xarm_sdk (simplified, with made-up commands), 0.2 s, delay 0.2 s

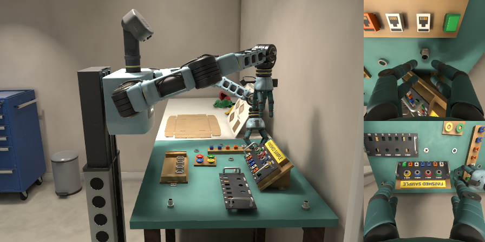R 565 -70 277, 0 0 -100, 0 100 0, 112, tips 19 -66 131, 19 66 131, -19 66 131, -19 -66 131. L 587 114 59, 0 -31 -95, 100 0 0, 25, tips 19 21 131, 19 -21 131, -19 -21 131, -19 21 131. Base. Camera 283 -1267 561, -3 97 -26, 100 2 -3
right.set_servo_cartesian([565.4, -70.1, 276.8, -179.9, -0.2, 180.0])
right.set_gripper_position(850)
right.move_thumb(18.6, -65.8, 131.2)
right.move_index(18.6, 65.7, 131.2)
right.move_middle(-18.6, 65.7, 131.2)
right.move_ring(-18.6, -65.7, 131.2)
left.set_servo_cartesian([586.6, 114.2, 58.9, -179.9, 18.0, 90.0])
left.set_gripper_position(193)
left.move_thumb(18.6, 20.7, 131.2)
left.move_index(18.6, -20.9, 130.9)
left.move_middle(-18.6, -20.9, 130.9)
left.move_ring(-18.6, 21.2, 131.4)
base.move(0.0, 0.0, 0.0)

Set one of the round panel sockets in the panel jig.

right.set_servo_cartesian([565.5, -70.1, 276.8, -179.9, -0.1, 180.0])
left.set_servo_cartesian([591.3, 116.1, 37.3, -179.7, 18.0, 108.0])
left.set_gripper_position(192)
left.move_thumb(18.6, 20.6, 131.3)
left.move_index(18.6, -21.1, 131.4)
left.move_middle(-18.6, -21.1, 131.4)
